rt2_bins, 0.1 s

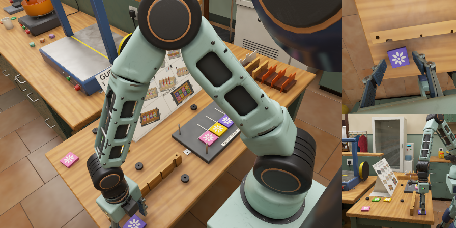R 295 270 37, -1 0 -100, 13 -99 0, 74. Base. Camera -51 341 774, 56 -44 -70, -69 -72 -10

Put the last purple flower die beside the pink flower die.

0 128 128 126 128 127 128 118 128 128 128
